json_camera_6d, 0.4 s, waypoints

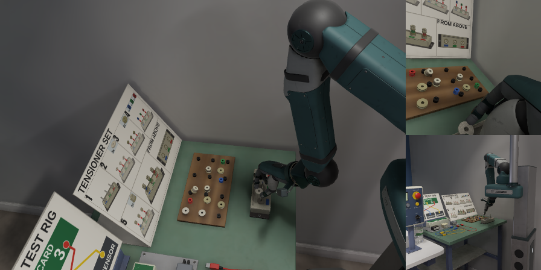R 169 162 1001, -24 73 65, -44 -67 60, 6, tips 15 33 124, 16 63 125, 7 45 63. Camera 1824, -6 -66 -75
{"arm": {"position": [0.169, 0.162, 1.001], "rotation": [-0.868, 0.141, -0.476, -0.437, -0.672, 0.597], "gripper": 0.006, "thumb": [0.015, 0.033, 0.124], "index": [0.016, 0.063, 0.125], "middle": [0.007, 0.045, 0.063]}}

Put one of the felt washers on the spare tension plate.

{"arm": {"position": [0.177, 0.166, 1.010], "rotation": [-0.871, 0.141, -0.471, -0.433, -0.674, 0.598], "gripper": 0.000, "thumb": [0.015, 0.035, 0.123], "index": [0.016, 0.060, 0.124], "middle": [0.007, 0.044, 0.066]}}
